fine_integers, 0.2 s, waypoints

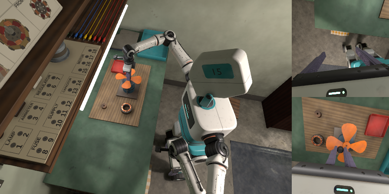R 467 -376 1058, 0 -1 -100, -28 -96 0, 27. L 272 240 1080, 0 0 -100, 0 -100 0, 128. Base. Camera 484 462 2103, -10 -53 -84, -99 9 6
46671,-37601,105763,31051,-4396,89,2685,27215,23993,108017,-31411,-17,1,12800,0,0,0

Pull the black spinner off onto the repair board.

45506,-28288,104415,31148,-4410,21,14,27217,24016,108011,-31412,-15,-3,12800,-34,1,0
